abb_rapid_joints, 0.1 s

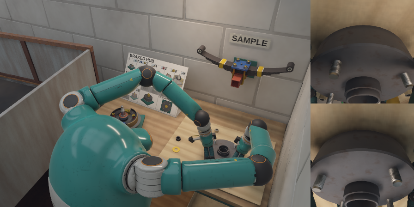R joints 80 62 -81 78 -70 71 8, 513 -253 41, -7 27 -96, -94 -34 -2, 126, tips 0 -81 142, 12 79 144, -12 80 143. L joints 116 8 -113 73 -70 43 122, 460 -161 42, 20 -19 -96, 76 64 3, 126, tips 0 82 142, 12 -78 144, -12 -81 143. Torso joints 487. Base. Camera -293 -630 1010, 52 60 -61, 73 -68 -4
T_ROB_R: MoveAbsJ [80.3,62.0,-81.5,78.1,-69.9,71.1,7.6], vmax, fine, tool0;
T_ROB_R: g_MoveTo 126.1;
T_ROB_R: Set_thumb [0.0,-81.1,142.1];
T_ROB_R: Set_index [11.5,78.7,144.1];
T_ROB_R: Set_middle [-11.5,80.4,143.1];
T_ROB_L: MoveAbsJ [116.0,8.1,-112.6,73.5,-70.2,42.8,122.0], vmax, fine, tool0;
T_ROB_L: g_MoveTo 126.1;
T_ROB_L: Set_thumb [0.0,82.0,141.6];
T_ROB_L: Set_index [11.5,-77.9,144.2];
T_ROB_L: Set_middle [-11.5,-80.8,142.9];
Set_torso [486.8];
Set_base [0.0,0.0,0.0];

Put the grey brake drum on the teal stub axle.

T_ROB_R: MoveAbsJ [80.4,61.9,-81.5,78.6,-70.0,70.9,8.1], vmax, fine, tool0;
T_ROB_R: Set_thumb [0.0,-74.4,145.5];
T_ROB_R: Set_index [11.5,71.3,146.3];
T_ROB_R: Set_middle [-11.5,72.1,146.2];
T_ROB_L: MoveAbsJ [115.7,7.7,-112.4,72.4,-69.9,43.1,121.3], vmax, fine, tool0;
T_ROB_L: Set_thumb [0.0,80.7,141.9];
T_ROB_L: Set_index [11.5,-71.6,146.5];
T_ROB_L: Set_middle [-11.5,-78.5,144.2];
